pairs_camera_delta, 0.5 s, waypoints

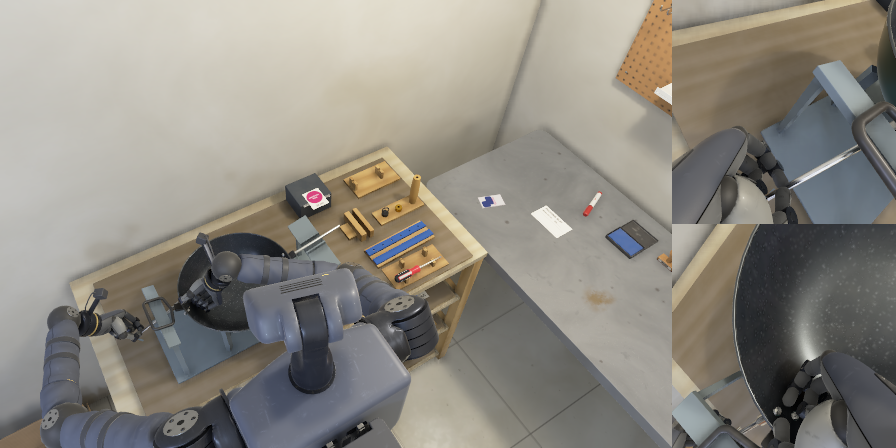R -405 212 1482, -81 57 15, 24 10 96, 5, tips 18 33 107, 18 62 108, 6 43 74, -10 40 66, -22 39 60. L -521 301 1501, 72 59 36, 17 35 -92, 0, tips 17 -39 105, 19 -53 107, 7 -45 63, -10 -43 56, -22 -41 51. Base. Camera 1478, 2 -62 -78

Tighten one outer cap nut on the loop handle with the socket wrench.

R: position x=-3 y=+2 z=+0 rotation rx=-0.2 ry=+0.0 rz=+0.0 grip=-1 thumb thumb_x=+0 thumb_y=+1 thumb_z=+0 index index_x=+0 index_y=+0 index_z=+1 middle middle_x=+0 middle_y=+0 middle_z=+0 ring ring_x=+0 ring_y=+1 ring_z=+0 little little_x=+0 little_y=+0 little_z=+0 | L: position x=+0 y=+0 z=-1 rotation rx=-6.2 ry=+4.1 rz=+1.3 grip=+1 thumb thumb_x=+6 thumb_y=-26 thumb_z=-20 index index_x=+8 index_y=+27 index_z=-28 middle middle_x=+0 middle_y=+0 middle_z=+0 ring ring_x=+0 ring_y=+0 ring_z=-1 little little_x=+1 little_y=+1 little_z=+1 | base forward=+0 left=+0 turn_left=+0.0
